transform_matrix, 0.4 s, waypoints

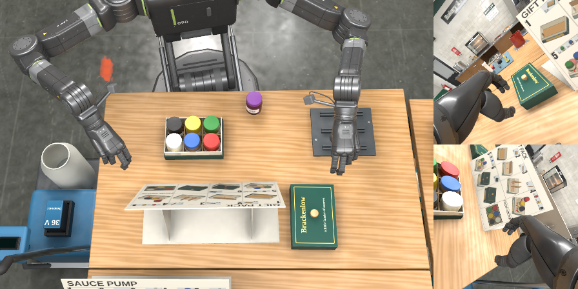R 543 -297 161, 13 -12 -98, 80 60 3, 60, tips 15 9 125, 24 84 125, 6 84 125, -10 41 66, -21 39 59. L 672 330 152, 30 -6 -95, -93 18 -30, 42, tips 15 -18 125, 24 -75 125, 6 -75 125, -10 -40 66, -21 -39 60. Base. Camera 1119 -21 1530, -38 1 -93, 16 99 -5
right matrix: -0.588 0.799 0.129 0.543 0.790 0.601 -0.121 -0.297 -0.174 0.030 -0.984 0.161; gripper: 0.060; thumb: 0.015 0.009 0.125; index: 0.024 0.084 0.125; middle: 0.006 0.084 0.125; ring: -0.010 0.041 0.066; little: -0.021 0.039 0.059
left matrix: -0.192 -0.935 0.299 0.672 -0.981 0.183 -0.060 0.330 0.002 -0.305 -0.952 0.152; gripper: 0.042; thumb: 0.015 -0.018 0.125; index: 0.024 -0.075 0.125; middle: 0.006 -0.075 0.125; ring: -0.010 -0.040 0.066; little: -0.021 -0.039 0.060
base: 0.000 0.000 0.000

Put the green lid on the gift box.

right matrix: -0.588 0.754 0.294 0.560 0.679 0.657 -0.329 -0.380 -0.441 0.006 -0.898 0.171; gripper: 0.061; little: -0.022 0.039 0.059
left matrix: 0.068 -0.951 0.303 0.704 -0.983 -0.116 -0.141 0.310 0.169 -0.288 -0.943 0.147; index: 0.024 -0.075 0.126; little: -0.022 -0.039 0.059
base: 0.001 0.000 0.000
